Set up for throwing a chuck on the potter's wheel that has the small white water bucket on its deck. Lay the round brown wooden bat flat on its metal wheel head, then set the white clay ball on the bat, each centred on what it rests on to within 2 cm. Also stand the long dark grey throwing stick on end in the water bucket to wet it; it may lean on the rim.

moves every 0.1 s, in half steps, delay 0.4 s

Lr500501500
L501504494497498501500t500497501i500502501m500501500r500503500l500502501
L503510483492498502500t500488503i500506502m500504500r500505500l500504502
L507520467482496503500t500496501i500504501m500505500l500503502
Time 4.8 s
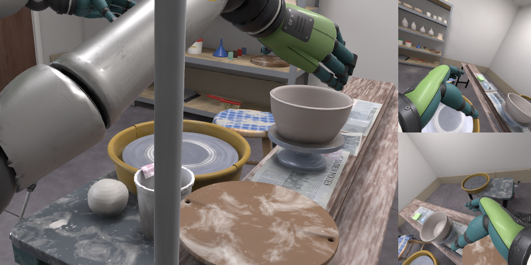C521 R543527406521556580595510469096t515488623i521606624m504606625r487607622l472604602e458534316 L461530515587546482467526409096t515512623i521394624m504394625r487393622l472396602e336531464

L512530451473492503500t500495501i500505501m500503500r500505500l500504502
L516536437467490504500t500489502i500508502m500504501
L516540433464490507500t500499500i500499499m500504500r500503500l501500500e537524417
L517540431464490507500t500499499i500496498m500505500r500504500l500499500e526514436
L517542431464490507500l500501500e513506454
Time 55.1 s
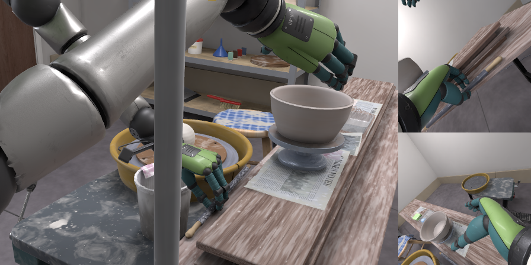C521 R543527406521556580595509469096t515488623i521606624m504606625r487607622l472604602e458534316 L513613436542590487427541554013t516465624i523434625m507441626r489457557l478459552e420519470

L488502484490508497500
L491500488493508496500
L493500492495506497500
L497500494
hold
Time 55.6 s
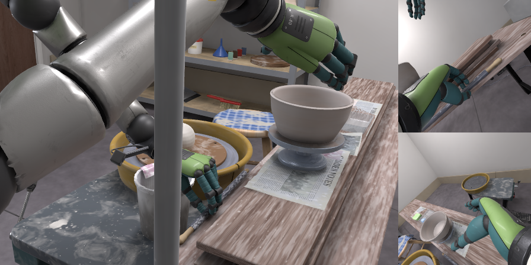C521 R543527406521556580595509469096t515488623i521606624m504606625r487607622l472604602e458534316 L510613431544586475434550556012t516465624i523434625m507441626r489457557l478459552e421520466

hold
hold
hold
L500500500500502500500
L498500496502506501500
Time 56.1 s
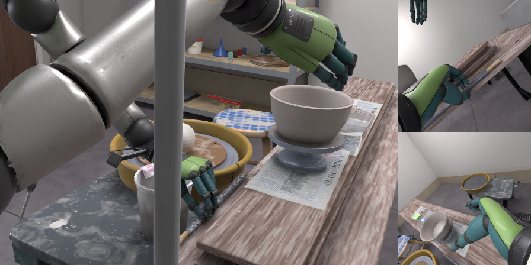C521 R543527406521556580595510469096t515488623i521606624m504606625r487607622l472604602e458534316 L509613429544584470437553557012t516465624i523434625m507441626r489457557l478459552e421521463

L495500493504510500500
L494500490504512500500
L494500490506512501500
L494500490506512501500
L494500490506514501500
L494500490506514501500t498496498m499506497
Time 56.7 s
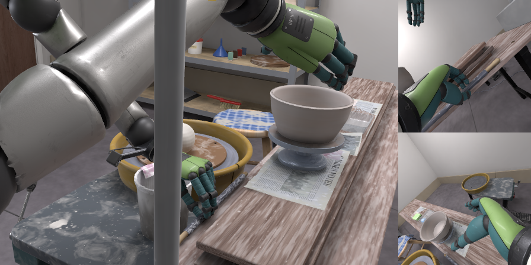C521 R543527406521556580595509469096t515488623i521606624m504606625r487607622l472604602e458534316 L508613428543585469440552561012t516465624i523434625m507441626r489457557l478459552e422521463

L494500490506514501500
L493500492504512500500e501500494
L495500493504510500500e499502495
L497500494503508502500e499500497
L499500497502504501500e502500497
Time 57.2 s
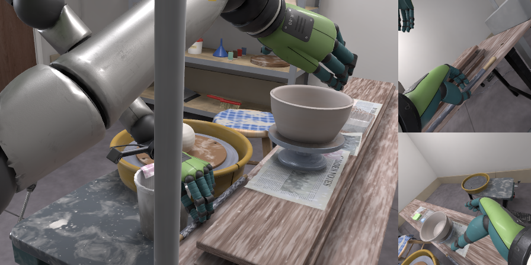C521 R543527406521556580595509469096t515488623i521606624m504606625r487607622l472604602e458534316 L506613425538587469448548571012t516465624i523434625m506442626r489457557l478459552e424519463

hold
Lt497495499m500505499
L500500500
hold
L498500496500502500500
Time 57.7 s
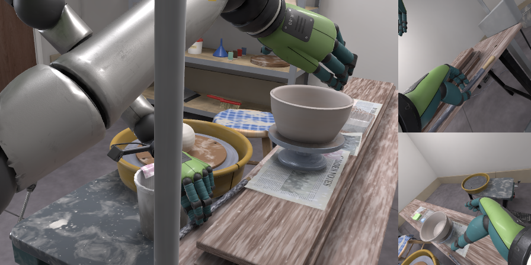C521 R543527406521556580595510469096t515488623i521606624m504606625r487607622l472604602e458534316 L505613424536588469453545575012t516465624i523434625m506442625r489457557l478459552e425519462

L497500494503506499500
L493500492503508499500
L494500490503510499500
L493502489504512498500
L494502487504512498500e499504490
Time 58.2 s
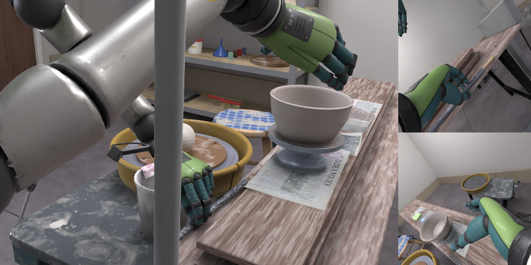C521 R543527406521556580595509469096t515488623i521606624m504606625r487607622l472604602e458534316 L505613423535588469453545576012t516465624i523433625m506442626r489457557l478459552e425519462

L494500487503512499500e498504492
L493500489503512499500
L493502492503510499500
L494502494503506499500
L498500496
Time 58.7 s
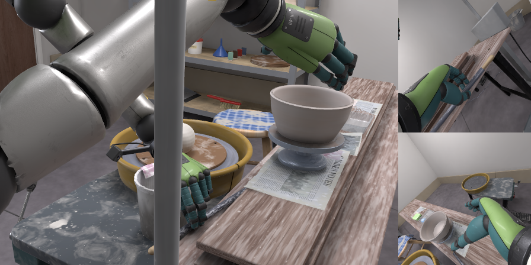C521 R543527406521556580595509469096t515488623i521606624m504606625r487607622l472604602e458534316 L503613420534589469462544581012t515465624i523433625m506442626r489457557l478459552e425519461

hold
hold
Lt498498499m500503499
Lt499500500m500501500
Lt500501500i500499500m500499500
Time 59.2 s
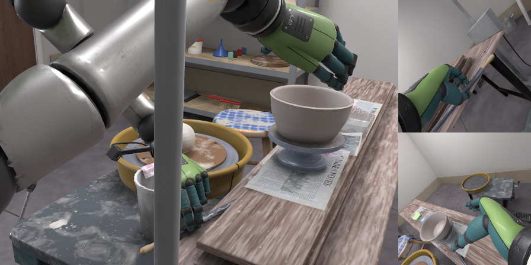C521 R543527406521556580595510469096t515488623i521606624m504606625r487607622l472604602e458534316 L502613419533589468467542585012t515465624i523433625m506442626r489457557l478459552e426518460

Lt500502500i500498500m500498500
Lt500502500i500497500m500497500
Lt500503500i500496500m500497500
Lt500509500i500491500m500488499r500500502l500501502
Lt500510500m500488499r500500504l501502503
Lt500509500i500495500m500491499l501502506
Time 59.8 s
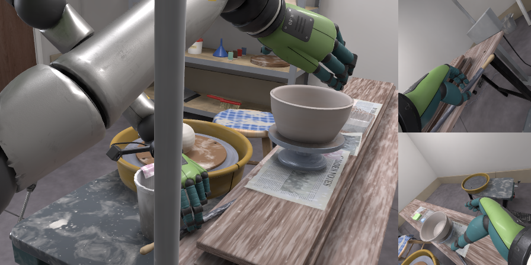C521 R543527406521556580595509469096t515488623i521606624m504606625r487607622l472604602e458534316 L502613419533589468467542585016t515467624i523432625m506440627r489457557l478459552e426518460

Li500501500r500500504
Li500503500r501503504
Li500504500r500502504l500500502
L500502500498498499500t500498500i500504500m500502500r500502503
L498502499496494500500t500497500i500501500m500502499
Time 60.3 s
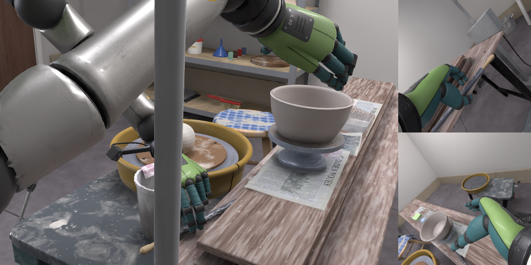C521 R543527406521556580595510469096t515488623i521606624m504606625r487607622l472604602e458534316 L502613419533589468467542585037t515477624i524423625m506428626r490458561l479461556e426518460

L498502496495488501500t500492499i500501500m500504499r500500499l501499499e480512511
L499502497492482502500t500498500i500504500m500503500r500500501l501500500e470518515
L499502497488478500500t500497500m500504500
L497504498488478500500i500504500r500500501l500500501
L498502496490478501500t500497500i500504500m500504500
